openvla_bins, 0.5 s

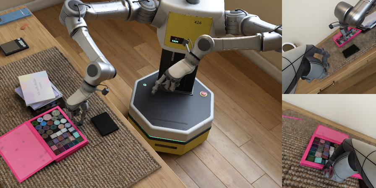R -255 114 1605, 3 81 59, -90 28 -34, 0, tips 17 41 134, 17 63 136, 7 47 75, -11 45 66. L 111 -19 1587, -21 74 64, 76 -29 58, 0, tips 27 -85 102, 31 -119 131, 6 -44 71, -10 -41 63. Camera 1319, 8 -68 -73

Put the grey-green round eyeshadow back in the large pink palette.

86 134 117 117 112 101 0 128 128 128 128 128 128 128 128 128 128 128 128 128 128 128 128 128 128 0 128 128 128 128 128 128 128 128 128 128 128 128
